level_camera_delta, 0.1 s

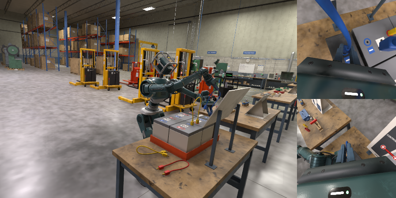R 614 180 1423, 73 66 20, 27 0 -96, 6. L 595 414 1429, 14 76 -63, -98 2 -19, 19. Base. Camera 665, 2 22 98, 100 -7 0

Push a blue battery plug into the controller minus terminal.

R496503503500500500494 L500506500500500500481
